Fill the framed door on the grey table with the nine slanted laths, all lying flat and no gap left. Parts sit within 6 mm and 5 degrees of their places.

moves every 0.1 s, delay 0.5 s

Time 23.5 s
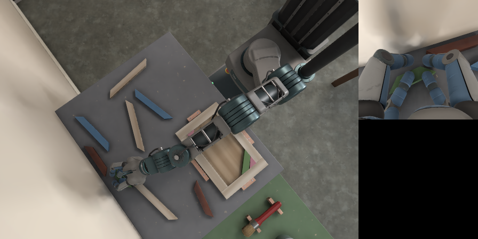C579 R440747240424561480525556579028t500476658i524500658m500524658r476500658e545678287

R500502503501503500500m500500501
Rm500498499
R500502501m500497499
hold
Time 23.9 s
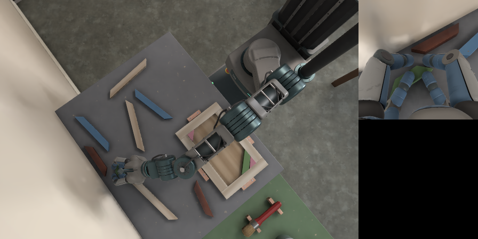C579 R440747245422562494539556573028t500476658i524500658m500524657r476500658e546680283

hold
R500494500500499500500r495500502
R500487500500497499500t500494500i506500500m500505500r489500502
R499484499500492499500t500482500i518500500m500517500r479500500
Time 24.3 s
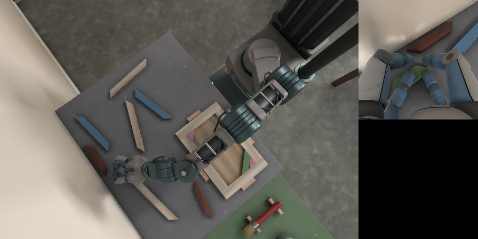C579 R440747246421562499542556571031t500476658i524500658m500526659r477500657e546681282

R499487498500487500500t500476500i524500500m500524500r478500499
R499490498500483500500
R500493497500481499500
R500496497500480499500
R499498497500480499500e493493521
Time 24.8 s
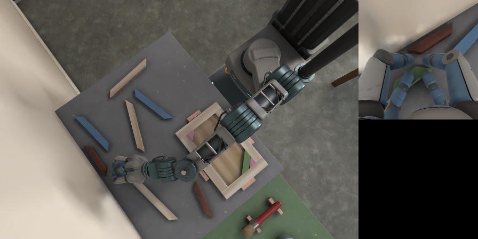C579 R440745246422562497541556572030t500475658i524500658m500525658r473500659e547679283

R499499497500480499500
R499499497500480499500
R499500497500480499500
R499501497500479498500
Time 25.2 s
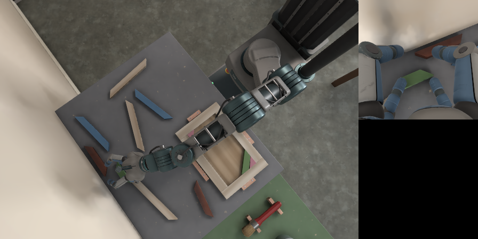C579 R440740244424562480525555580076t500452658i547500658m500547658r452500658e547673291

R499501497500479499500
R499500497500480499500
R500500496500480499500
R499500497500480499500
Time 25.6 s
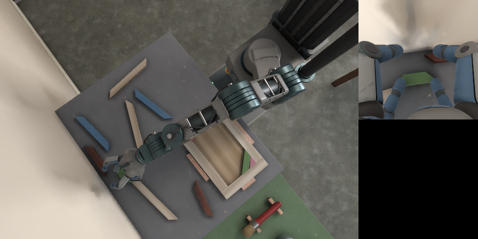C579 R440740242435563458498554584078t500451658i548500658m500549658r451500658e541670300

R498501497500479499500
R499501496501479499500e467517511
R499501496501480499500
R500500496500480499500
